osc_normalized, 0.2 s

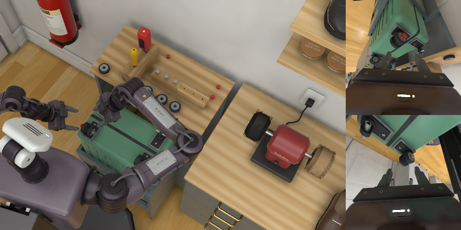R 408 -9 910, -23 54 -81, -84 -53 -12, 62. L 369 75 910, 32 -52 -79, 91 39 12, 66. Base. Camera -173 -445 2448, 40 9 -91, 28 -96 3

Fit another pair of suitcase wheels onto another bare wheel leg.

[0.140, -0.261, -0.003, 0.015, -0.407, 0.223, -0.17, 0.186, -0.188, 0.003, 0.227, -0.332, -0.319, -0.19, 0.000, 0.000, 0.000]
